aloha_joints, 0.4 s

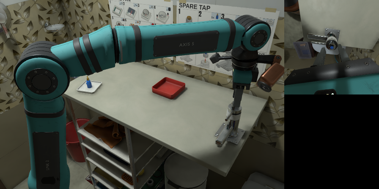R joints 57 8 86 0 86 30, 426 -571 159, 0 0 -100, 100 5 0, 40. Camera -261 -525 629, 76 32 -56, 34 -94 -7
[1.003, 0.134, 1.495, 0.002, 1.508, 0.517, 0.36]

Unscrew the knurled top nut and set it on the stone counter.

[1.002, 0.132, 1.532, 0.002, 1.472, 0.518, 0.36]
